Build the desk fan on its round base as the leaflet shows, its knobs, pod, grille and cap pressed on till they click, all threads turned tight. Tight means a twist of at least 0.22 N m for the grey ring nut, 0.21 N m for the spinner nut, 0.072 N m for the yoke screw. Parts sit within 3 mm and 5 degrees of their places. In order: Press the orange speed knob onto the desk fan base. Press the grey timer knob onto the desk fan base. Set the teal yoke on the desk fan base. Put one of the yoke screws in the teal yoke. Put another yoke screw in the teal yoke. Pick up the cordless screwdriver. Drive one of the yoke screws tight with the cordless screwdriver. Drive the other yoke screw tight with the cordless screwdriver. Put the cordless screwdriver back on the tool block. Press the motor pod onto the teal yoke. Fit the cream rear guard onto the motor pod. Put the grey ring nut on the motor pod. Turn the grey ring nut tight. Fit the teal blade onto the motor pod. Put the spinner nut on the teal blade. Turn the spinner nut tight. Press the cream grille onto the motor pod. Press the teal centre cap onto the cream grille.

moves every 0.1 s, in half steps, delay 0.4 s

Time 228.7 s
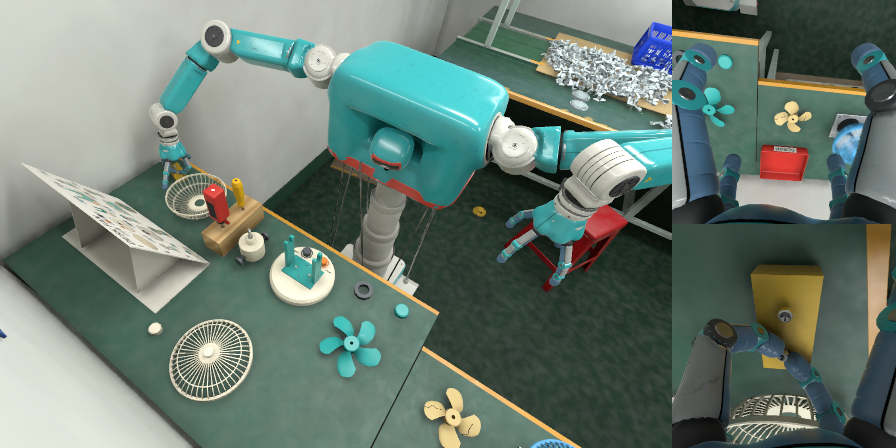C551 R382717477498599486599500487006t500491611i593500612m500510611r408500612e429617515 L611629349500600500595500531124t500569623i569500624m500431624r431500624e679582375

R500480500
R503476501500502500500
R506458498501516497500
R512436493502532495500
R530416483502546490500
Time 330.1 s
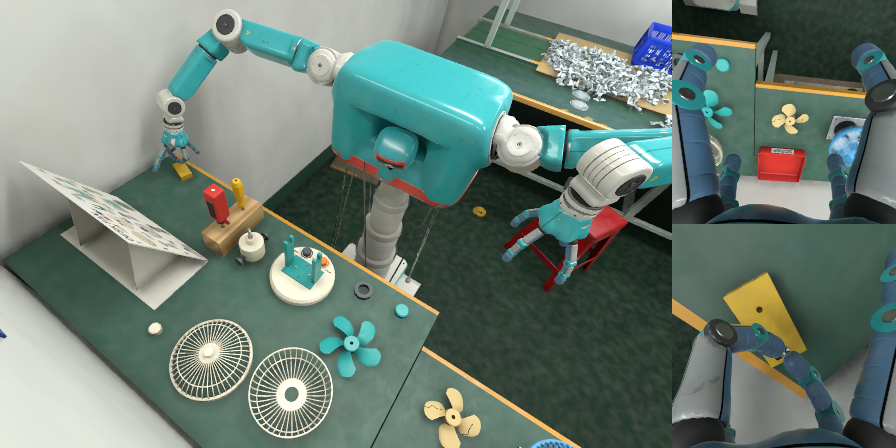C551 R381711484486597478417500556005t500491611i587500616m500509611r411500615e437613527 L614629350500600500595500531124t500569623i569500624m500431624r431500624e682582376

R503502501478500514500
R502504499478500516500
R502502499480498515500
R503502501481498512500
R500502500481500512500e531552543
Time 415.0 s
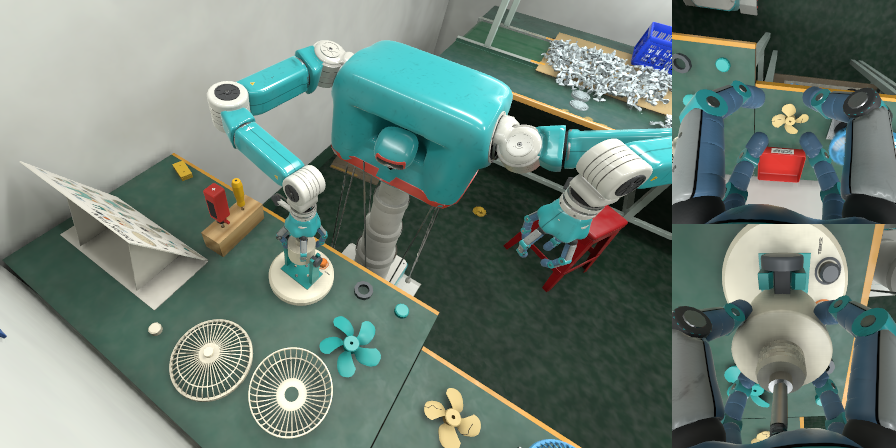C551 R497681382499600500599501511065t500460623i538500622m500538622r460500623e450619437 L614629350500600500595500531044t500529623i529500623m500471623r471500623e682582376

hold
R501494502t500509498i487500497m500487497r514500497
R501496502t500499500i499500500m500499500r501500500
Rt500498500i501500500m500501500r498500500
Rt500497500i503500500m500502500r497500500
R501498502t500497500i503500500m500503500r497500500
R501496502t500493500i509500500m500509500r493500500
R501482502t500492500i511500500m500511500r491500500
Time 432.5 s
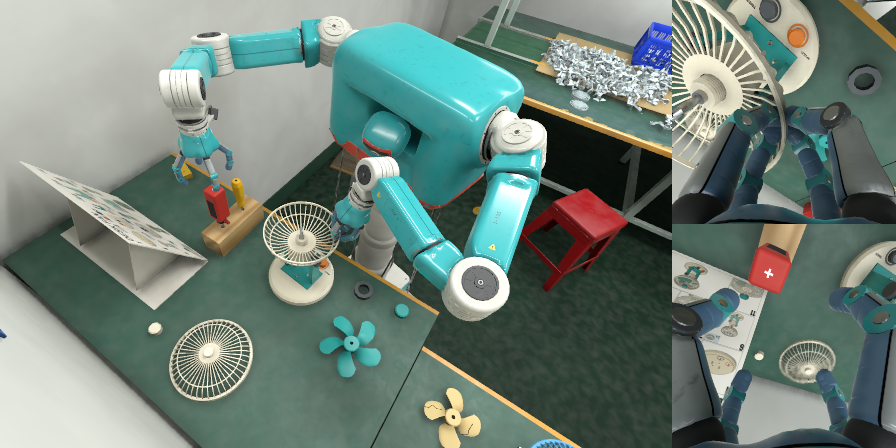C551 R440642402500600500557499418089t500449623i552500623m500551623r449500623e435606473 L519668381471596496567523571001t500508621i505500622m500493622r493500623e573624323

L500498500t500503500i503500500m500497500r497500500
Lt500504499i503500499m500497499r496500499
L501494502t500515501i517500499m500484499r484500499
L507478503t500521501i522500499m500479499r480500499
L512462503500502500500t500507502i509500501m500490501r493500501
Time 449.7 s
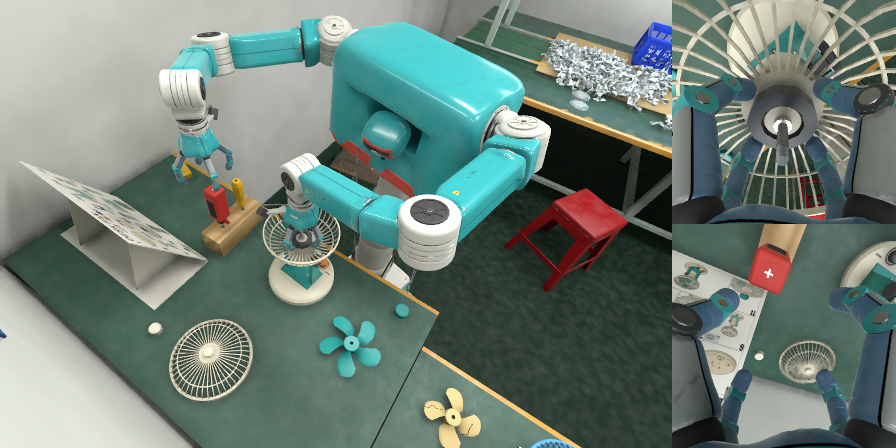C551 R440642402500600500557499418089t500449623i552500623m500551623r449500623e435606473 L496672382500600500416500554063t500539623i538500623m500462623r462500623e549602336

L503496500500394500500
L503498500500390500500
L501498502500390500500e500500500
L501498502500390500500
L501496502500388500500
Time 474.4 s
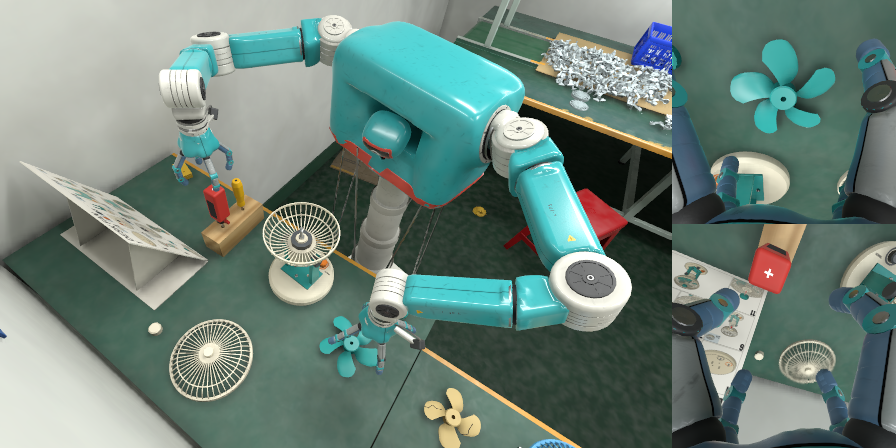C551 R440642402500600500557499418089t500449623i552500623m500551623r449500623e435605473 L539687324500600500516500401126t500572623i596500609m500428623r407500611e605604313

L496512508502486499500t500495500m500511500e486506500
L496512508502486499500t500495500m500512500
L495512506503488498500t500494500m500511500
L495512506503488498500t500493500m500511500
L495514506502488499500t500492500m500512500
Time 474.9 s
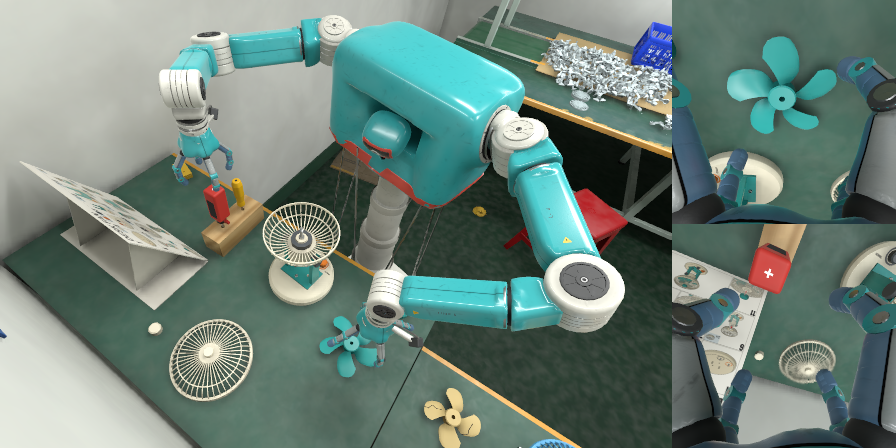C551 R440642402500600500557499418089t500449623i552500623m500551623r449500623e435606473 L538690325500600501525501403098t500556623i596500608m500445623r408500612e602606313

L495514506502486499500t500492500m500511500
L496514505502486499500t500492500m500505500
L495512506502488499500t500490500m500504500
L495512506500488500500t500497500m500506499
L495512506498486501500t500486497i498500502m500523492r498500498
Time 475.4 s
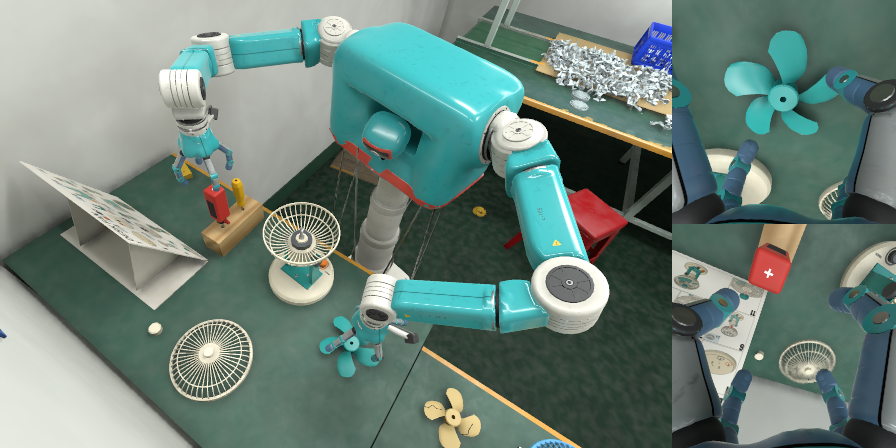C551 R440642402500600500557499418089t500449623i552500623m500551623r449500623e435606473 L537694327502600503536503407072t500547623i596500608m500461624r408500612e599609313

L495512506497486500500t500495500i499500500m500501500r496500497
L496512508499488498500t500487497i499500501m500512496r497500498
L496512508498488501500t500501501i501500499m500489503
L493512507497488502500i503500497r497500497
L493510507496488501500i502500498
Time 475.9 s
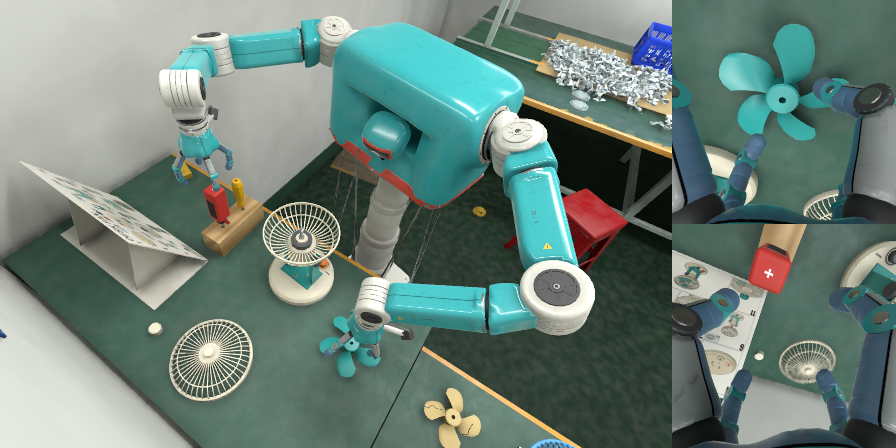C551 R440642402500600500557499418089t500449623i552500623m500551623r449500623e435606473 L535698328501600504548503412043t500533622i596500609m500477621r408500612e597612314

L495510506497486500500i502500498
L497512507498486501500i503500497
L497514507497488502500i503500497
L498516504497488502500t500501500
L500514503498488501500
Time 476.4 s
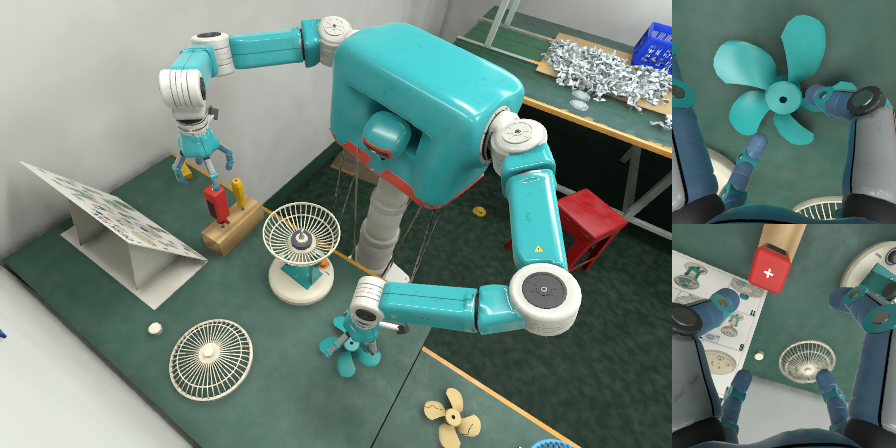C551 R440642402500600500557499418089t500449623i552500623m500551623r449500623e435606473 L533702330501600502558501419050t500532623i594500610m500469623r404500609e595615315

L500512503500490500500
L500508503500494500500
hold
hold
hold
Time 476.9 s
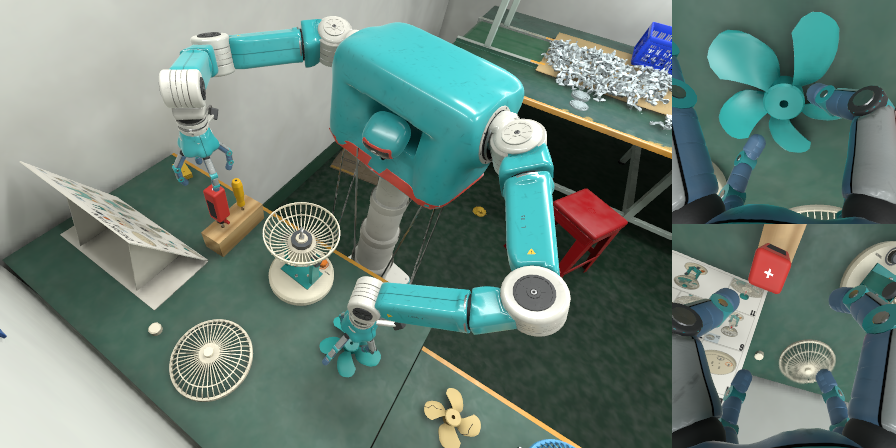C551 R440642402500600500557499418089t500449623i552500623m500551623r449500623e435606473 L532707331500600500567500426052t500533623i594500610m500468623r404500608e594618316

L496516498
L489534495500502500500
L492538496
L497530500498502501500
L501516502
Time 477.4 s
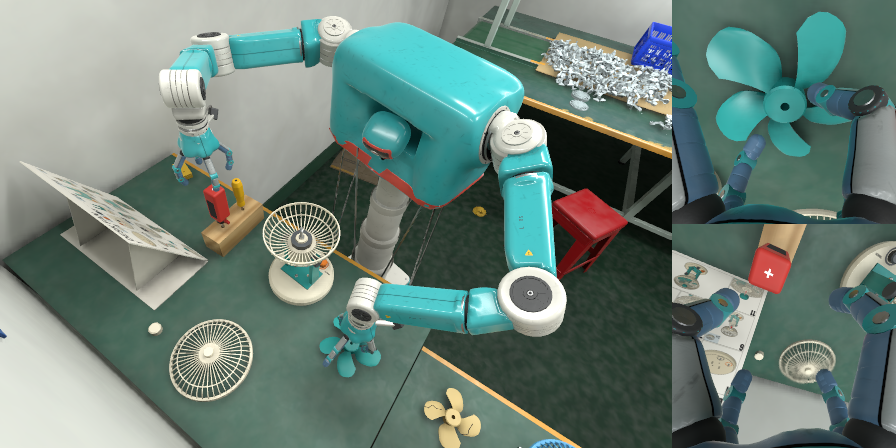C551 R440642402500600500557499418089t500449623i552500623m500551623r449500623e435606473 L532709331500600500569500427052t500533623i594500610m500468623r404500608e593620316

hold
hold
Lt500497500i502500498m500504500
Lt500489500m500511500
Lm500510500
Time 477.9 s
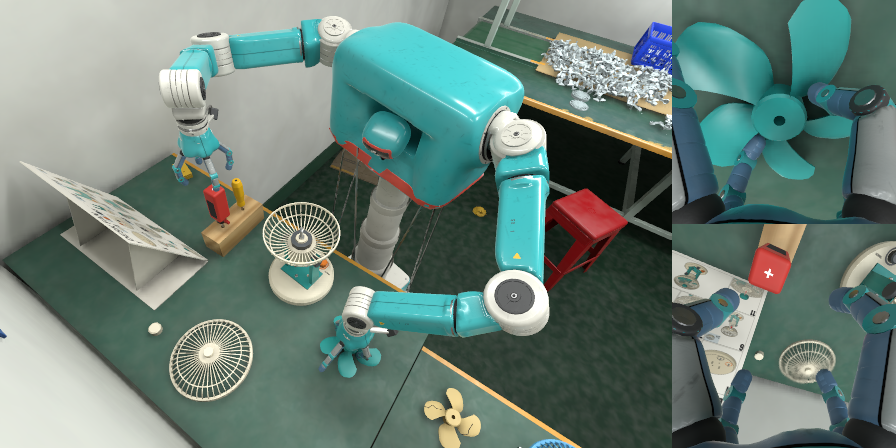C551 R440642402500600500557499418089t500449623i552500623m500551623r449500623e435606473 L530716330500600499567499426052t500533623i594500610m500468623r404500608e591624318

Lt500498499m500503499
Lt500496498i501500499m500507497r503500502
Lt500493497i498500502m500513495r505500504
Li495500504m500511497r505500504
Li494500504m500510497r505500504
Li494500504m500508497r505500504
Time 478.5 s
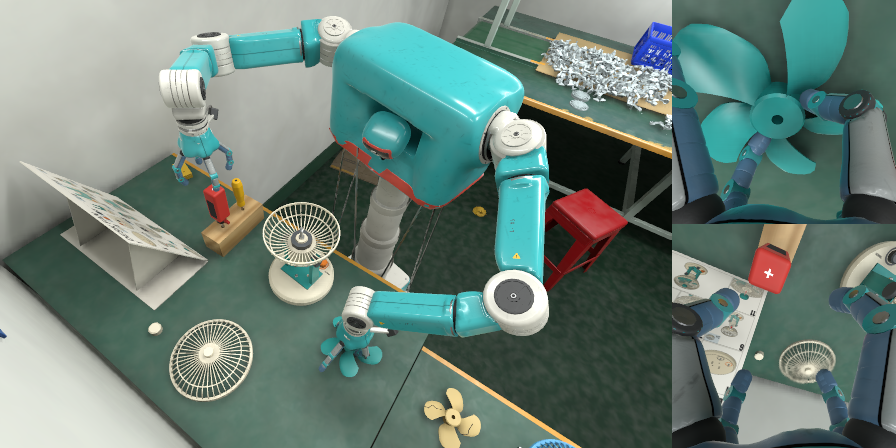C551 R440642402500600500557499418089t500449623i552500623m500551623r449500623e435606473 L530716330500600499567500426038t500527623i594500611m500475623r404500608e591624318

Lt500497500m500505499r505500504
Li496500502r505500504
Lr505500504
Lr504500502
L501494502r501500500e496492498
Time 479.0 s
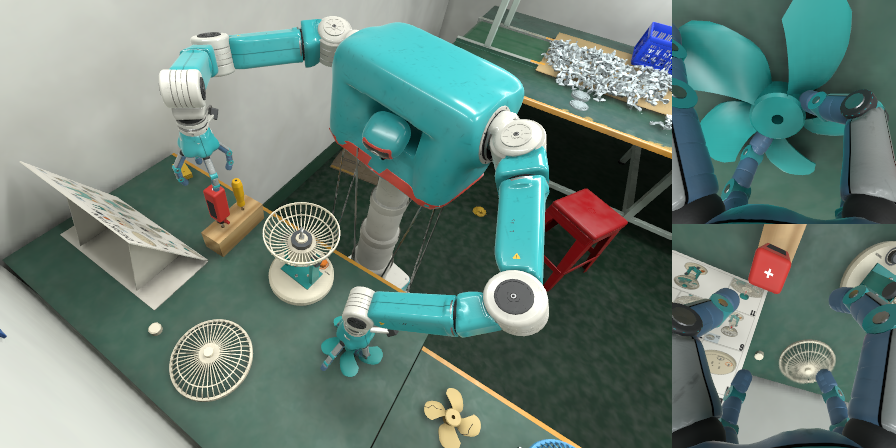C551 R440642402500600500557499418089t500449623i552500623m500551623r449500623e435606473 L530716330500600500568500426034t500525622i587500616m500477622r411500614e591624318

L501474502
L501446502i501500500r499500499
L501414502500496500500
L500390503
L497378507500494500500
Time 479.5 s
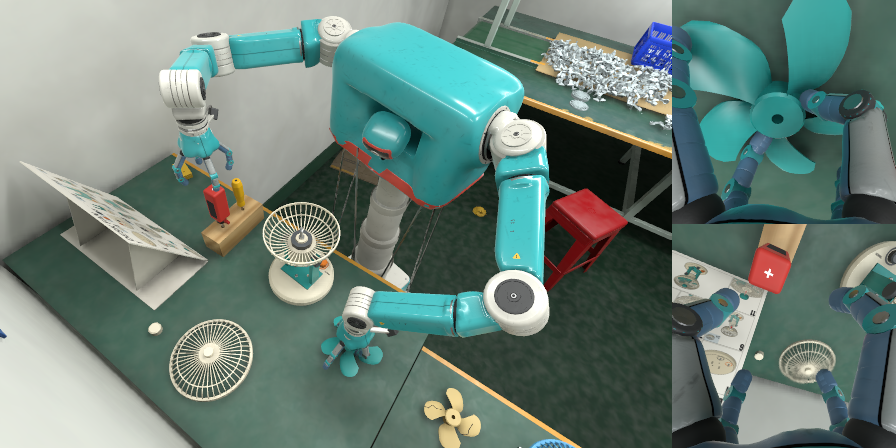C551 R440642402500600500557500418089t500449623i552500623m500551623r449500623e435606473 L530715330500600500568500426035t500526623i583500618m500477623r416500618e591622317

L497376510498494501500t500495498m500507497r501500501
L495376513497494500500t500494498i499500501m500508497r502500502e508428494
L493378517497494500500i498500501m500509496r504500503
L487380529500494500500t500493497m500510496r505500503
L477388544500494500500t500492497m500512495r503500502
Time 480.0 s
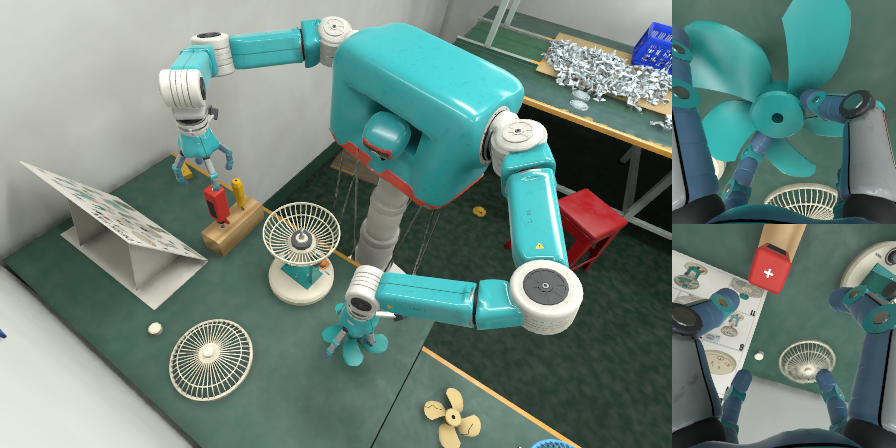C551 R440642402500600500557499418089t500449623i552500623m500551623r449500623e435606473 L530689331499600499570500429035t500526623i584500618m500477623r416500617e596607314

L464410563500494500500t500493497i497500502m500510496r502500501
L448436582500494500500t500496499i497500502m500506498
L435458591500494500500t500497499i499500500m500504499r498500499e402480528
L426472592502494499500i502500498e392486538
L424476594502494499500r497500498e397490545
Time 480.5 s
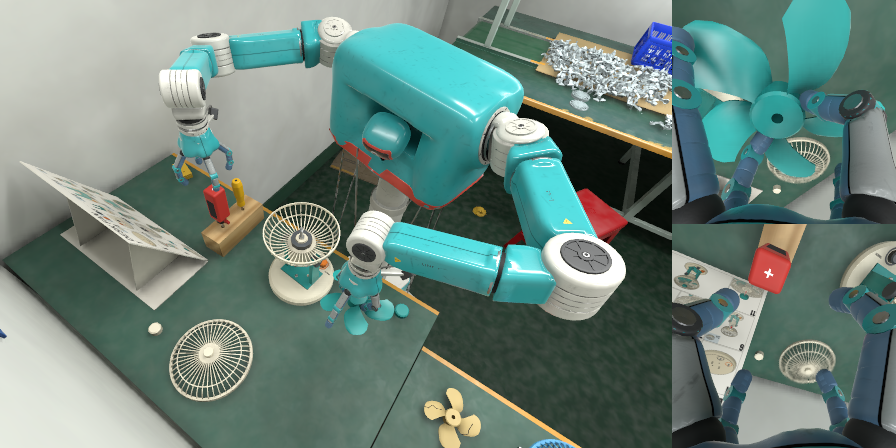C551 R440642402500600500557500418089t500449623i552500623m500551623r449500623e435606473 L525658339499600498574499433034t500525623i582500619m500478623r420500620e591592315

L426480595502492499500i503500498m500505498r497500498
L434490597502492499500
L443502592501494502500
L462524567
L482540537
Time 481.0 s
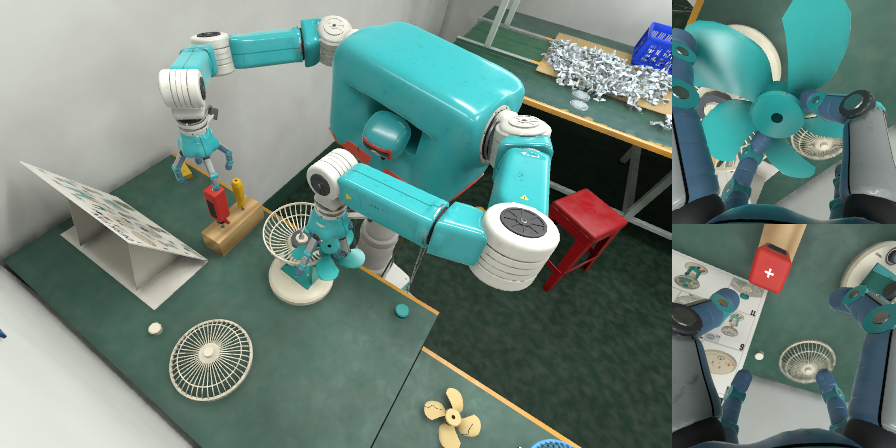C551 R440642402500600500557500418089t500449623i552500623m500551623r449500623e435606473 L507649364500600498578499437035t500525623i582500618m500477623r418500619e563588326

L495530513
hold
hold
hold
L498508497507500495500
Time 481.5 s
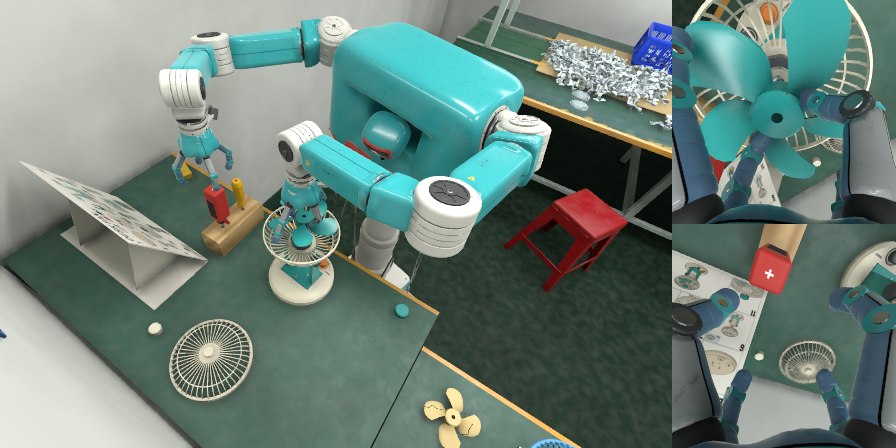C551 R440642402500600500557499418089t500449623i552500623m500551623r449500623e435606473 L496654381500600499580499440035t500525623i583500618m500477623r416500618e550593335

L494518495512500489500
L495520496
L500516500503500498500
hold
hold
